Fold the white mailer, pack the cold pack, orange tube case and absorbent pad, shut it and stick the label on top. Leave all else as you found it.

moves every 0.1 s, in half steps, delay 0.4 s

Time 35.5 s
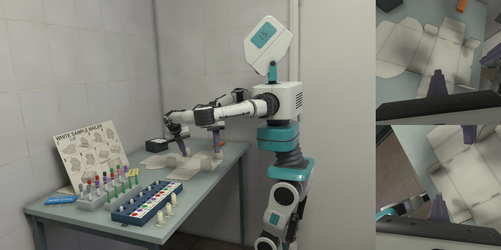C510 R535615647498596473453523585000e582542727 L488613646521588543598481492000e513544552

R495534454508456515500 L503536503
R499540471504474509500 L500518498
R499540490 L500514500
R500528500
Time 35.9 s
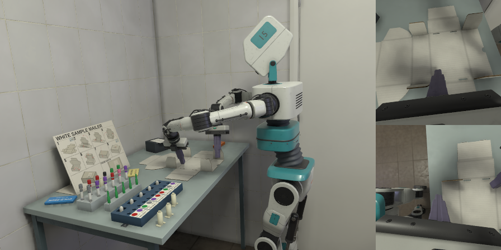C510 R534618634494598479418508557000e576542714 L486628651521588542590499457000e510550560

R498516500
R499508502
hold
hold
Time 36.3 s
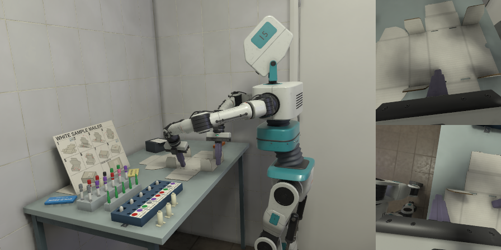C510 R534626628492598481410501543000e573546707 L486631651520588543590501456000e510552561

R498500500
R498504500 L500514500
R496518501 L500530500
R495532503 L500546500
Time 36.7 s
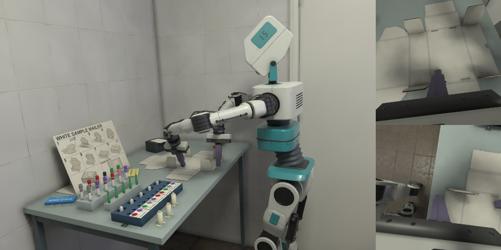C510 R534627629492598481410501543000e574547707 L486631651520588542590500456000e510552561

R491530506 L500550500
R485522508 L501550498
R478514512e500502498 L505550497
R470506514e500498498 L509550496
R468506514e500500498
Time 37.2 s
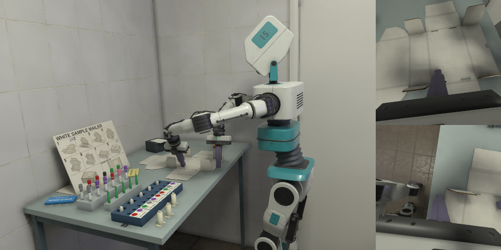C510 R534631629492598481410501543000e574549706 L486631651520588544590501456000e510553561

R478502512500500500500 L509550496
R482496509
R482488509
R480480509
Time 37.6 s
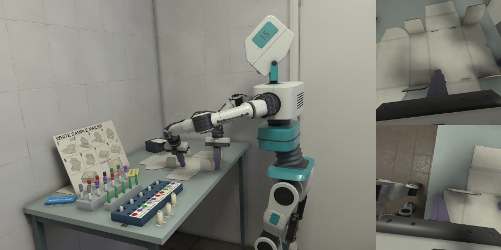C510 R531633630493598481410502543000e574550706 L486631651519588544590502457000e511553561

R480476509499500504500
R476470512494500508500
R474466513488502509500
R470464514484502512500
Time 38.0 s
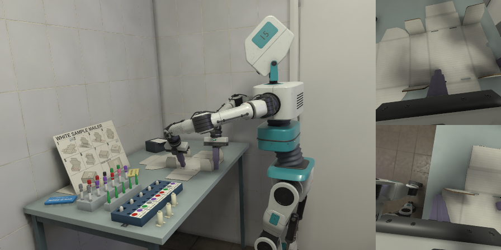C510 R531632630494598480410503543000e574550706 L486631651519588544590503457000e511553560

R467464517481502513500
R459468519479502514500
R456472521479502514500e521508544
R450480523479502514500e523510542
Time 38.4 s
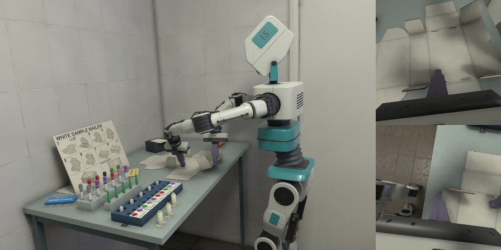C510 R530626631492597475410503543000e575549710 L486631651519588544590503457000e511553560

R450486523481500513500
R461478518488502509500
R476470510497502503540
R486474503500500502540
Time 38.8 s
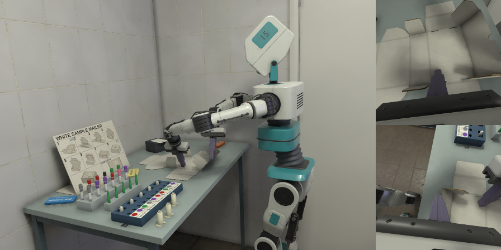C510 R525618633484590460410503543000e579550720 L486631651519588544590503457000e511553560

R494488500500500500540
R496500501500500500540
R495502503500500500540
R495502503500500498540
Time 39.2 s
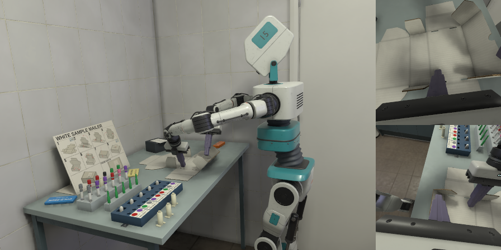C510 R518612636479585452410502543000e582551725 L486631651519588544590502457000e511553560

R496502501500500498540
R496504501500500500538
hold
hold
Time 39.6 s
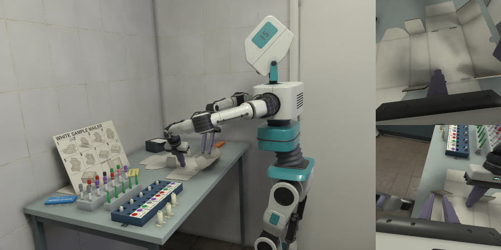C510 R518610636478585452410501543038e582550725 L486631651519588544590502457000e511553560

R494508501
R494532501
R494558501
R492564502
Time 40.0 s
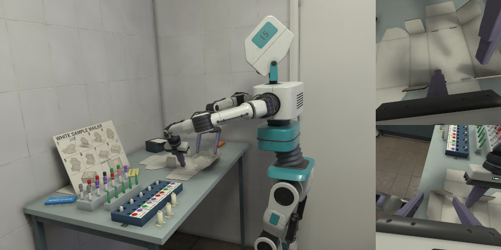C510 R518610636478585452410501543095e582550725 L486631651519588544590502457000e511553560

R489558505500500498460
R482538509500500498460
R476520512500502500460e499502496
R476510512
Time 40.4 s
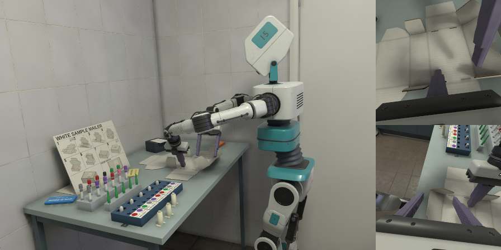C510 R518616636478585452410501543095e582553725 L486631651519588544590502457000e511553560

R474506513500500502460
R464512521503504503460
R473516517503502503460
R484512510500502502460
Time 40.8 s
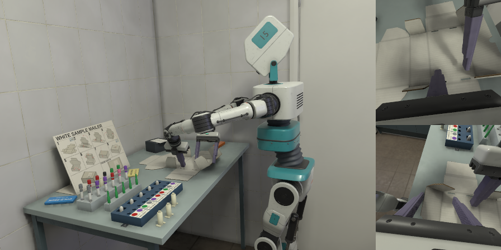C510 R516624637479585452410502543091e582558723 L486631651519588544590502457000e511553560

R489510507500502502474
hold
hold
R506512499 L511542495
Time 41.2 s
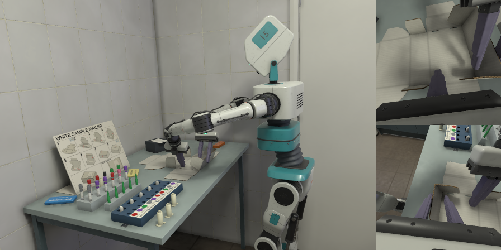C510 R514624638479585451409502542027e581558722 L485631652518588545590503457000e511553560

R506518499500498498500 L507524496
R506522499 L505516497
R506524499 L504514499
R506524499499498496500
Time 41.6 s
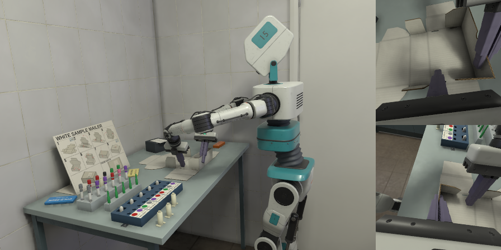C510 R512624639476585452410499544003e581558723 L485631652518588545590503457000e511553560

hold
hold
L502476493494500500500
L499438488490500501540
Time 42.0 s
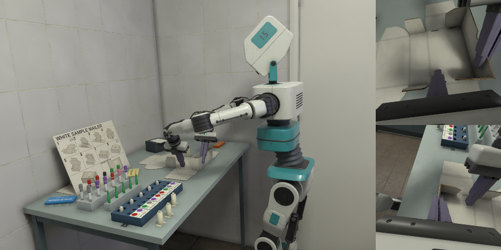C510 R512624639475585453410498544003e582557723 L485631652519588543590501457000e510553561

L491412490489500505540e496450499
L485418491483500506540
L460440498472500513540
L437468504461500518540
L428498508455500519532
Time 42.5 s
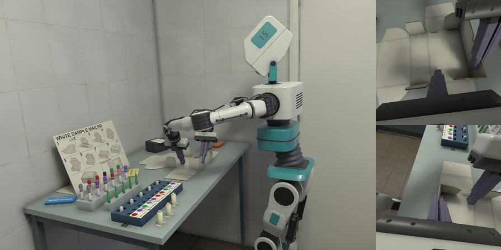C510 R512624639475585453410498544003e582557723 L485624651519590540590500457000e510550560

L432524509458500521500
L456552505475500515500
L482570501491500504500
L495566497e499522511
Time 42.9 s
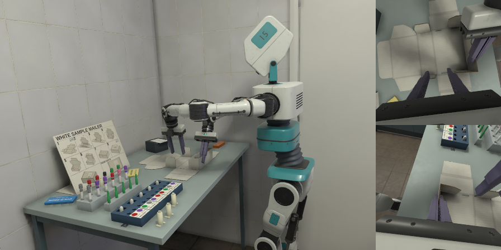C510 R512624639475585453410498544003e582557723 L478611650510597520590500457068e508540570

L498546500500500502500
L498528500
L498518500
hold
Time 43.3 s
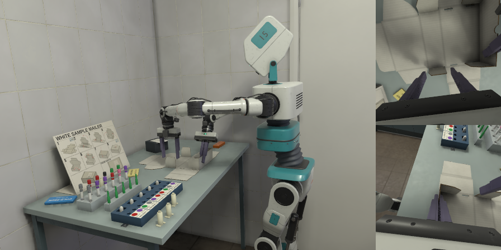C510 R512624639475585453410498544003e582557723 L468618651500600500590500457080e506541587

hold
hold
hold
hold
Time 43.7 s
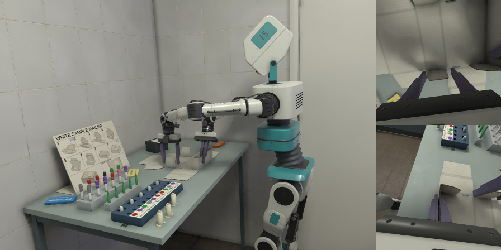C510 R512624639475585453410498544003e582557723 L468626650500600500590500457080e506544588

L496504499
hold
L498504500
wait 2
R504524499 L511502493
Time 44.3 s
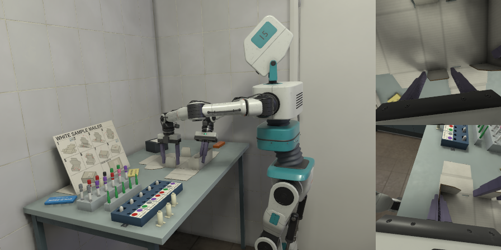C510 R512624639475585453410498544003e582557723 L468627650500600500590500457080e506544588

R502524500 L522502488500502500500
R498524500 L523500486
R495524503 L525500485
L522498488
L520498489496500493507
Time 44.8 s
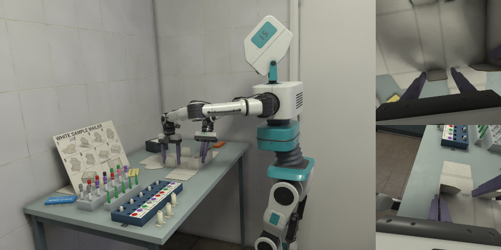C510 R512624639476585452410499544003e582557723 L469626650499600501590501457082e506544587

L523498486
L527496485
L531494482
R495524505 L532496480
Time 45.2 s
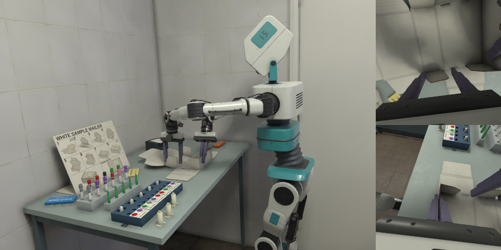C510 R512624639478584451409501542003e581558722 L472624649496600502590504456083e506542582

R497524505 L532498480
L534500479
R499524504 L536504479498500490500
L536506479499500490490e503494479
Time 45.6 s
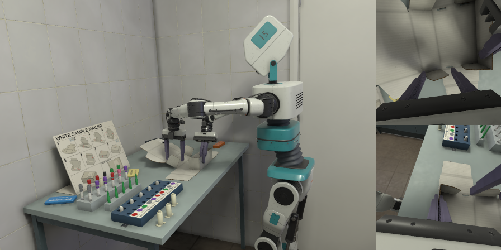C510 R512624639478584451409501542003e581558722 L475620648496600502590504456083e506540579

R500524502 L535510477499500488500
L535514477499500488500
R500524502 L535518477499500488485
L532522480499500490500
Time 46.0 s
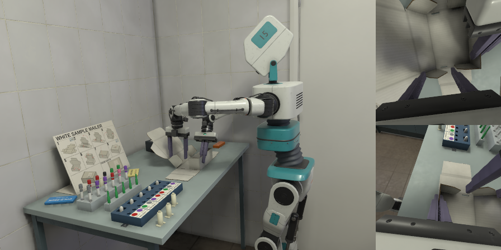C510 R512624639477584451409500542003e582558722 L480616645496600504590505456082e507538574

L525522483
R500524502 L521522484498500492500
L517524485498500490500
L515526486495498489500
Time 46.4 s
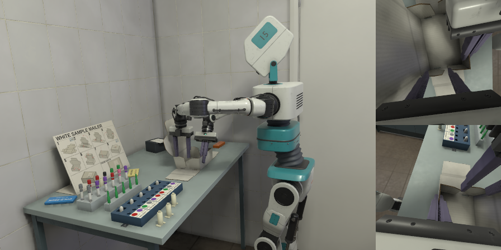C510 R512624639476584452409499542003e582558723 L487615642499600507589503456062e508537567

L515526488493500489500
hold
hold
R497516503501502496523
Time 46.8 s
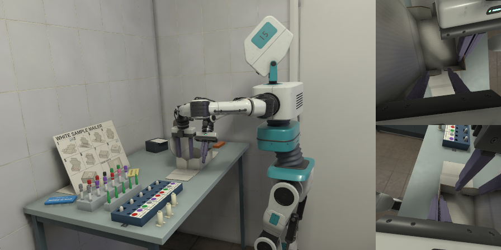C510 R512624638476584452409499542003e582558723 L490616641501600508590503456061e509538564

R495508503501504496500
R495500505
R499484511
R508446523e508464525
R518420539501504496500e516446539
R526428563506516490500
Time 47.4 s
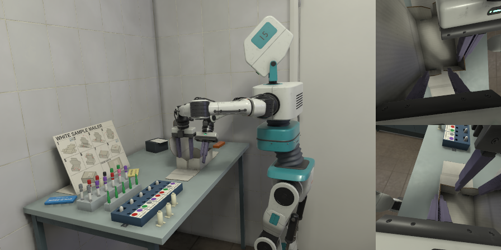C510 R512624638476584452410499543003e582558723 L490616641501600508590502456061e509538564

R534454584510526483474
R537480598515534476500
R541496605515540471500e530458536 Le499506504
R542502609517542471500e528460530
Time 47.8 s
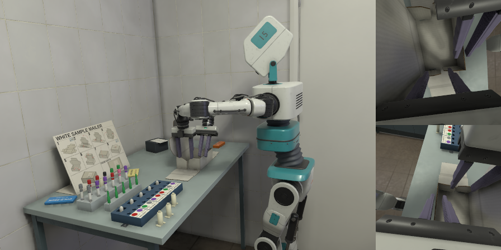C510 R513616642476585453410499544026e584551728 L490616640502600507590501456062e509538564

R542502609517544471500e527468526
R537506606515546471500e524474521
R533510605514550472500
R522514597512556474500
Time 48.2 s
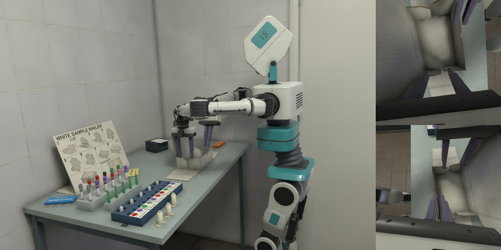C510 R522607665480592468425507566000e590541738 L490616640502600507590501456062e509537564

R512518590509558479500
R507520587508558482500
R507518585507558480500e507494504
R506518581507560480500
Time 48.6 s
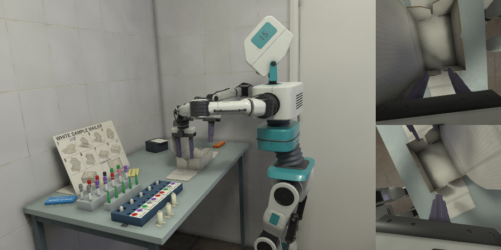C510 R531608689492598484456511589000e597535744 L490616640502600507590501456062e509537564

R505520579508558482500
R507534570506552484500
R504544559507542486500
R502548534504524493500
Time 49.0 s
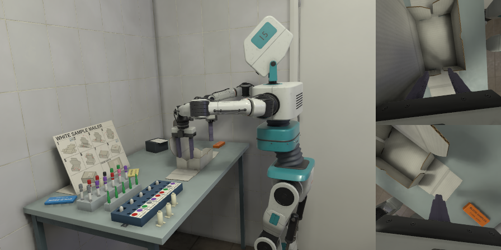C510 R533612708502600491501509600000e599535746 L490616640502600507590501456062e509537564

R499542511501508498500
R499530502
R498516499
R498508500
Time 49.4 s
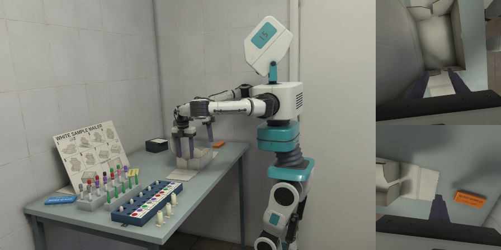C510 R535619724512599493541501591000e598538745 L490616640502600507590501456062e509537564

hold
hold
hold
hold
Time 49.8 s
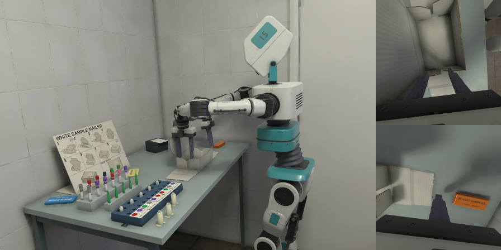C510 R535625726513599493544500590000e598542745 L490616640502600507590501456062e509537564

hold
R496502499
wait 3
R495520497500498500500
R491538496500496500500
